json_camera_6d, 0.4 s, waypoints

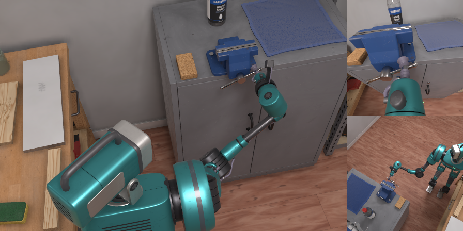R 283 -168 1456, -17 -67 72, 96 -27 -3, 40. Camera 2069, -6 -59 -80
{"arm": {"position": [0.283, -0.168, 1.456], "rotation": [-0.209, -0.689, -0.694, 0.964, -0.265, -0.027], "gripper": 0.040}}

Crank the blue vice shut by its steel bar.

{"arm": {"position": [0.295, -0.154, 1.479], "rotation": [-0.210, -0.692, -0.690, 0.964, -0.264, -0.029], "gripper": 0.040}}
